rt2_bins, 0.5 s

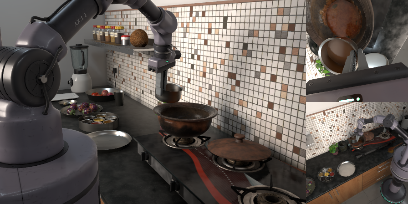R 548 361 291, 8 20 -98, -92 -37 -15, 9. Camera -12 -653 559, 44 86 -26, 89 -46 0

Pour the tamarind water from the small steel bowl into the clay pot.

0 140 130 127 130 130 112 255
